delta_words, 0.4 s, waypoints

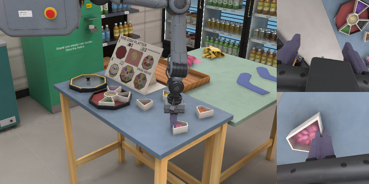R 169 790 1315, 0 100 0, -100 0 3, 3. L -372 386 1636, 0 100 0, 100 0 10, 94. Base. Camera 1674, 0 42 91, 100 0 0

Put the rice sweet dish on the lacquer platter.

R left 1 up 31 away 1 ccw 1 close 2 B500500500
